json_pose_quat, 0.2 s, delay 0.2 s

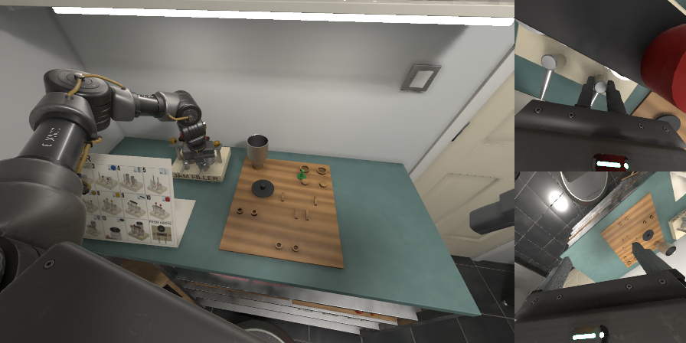R 266 -183 488, 11 16 -98, 20 96 18, 110. L 589 447 75, 15 9 -99, 50 -87 0, 23. Base. Head 21 46. Camera 125 29 648, 64 25 -72, 36 -93 0
{"right": {"position": [0.266, -0.183, 0.488], "rotation": [0.048, 0.105, 0.990, 0.084], "gripper": 0.110}, "left": {"position": [0.589, 0.447, 0.075], "rotation": [0.022, -0.962, -0.258, -0.081], "gripper": 0.023}, "base": [0.000, 0.000, 0.000], "head": [0.371, 0.808]}

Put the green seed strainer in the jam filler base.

{"left": {"position": [0.589, 0.447, 0.080], "rotation": [0.023, -0.963, -0.258, -0.079], "gripper": 0.036}, "head": [0.369, 0.807]}
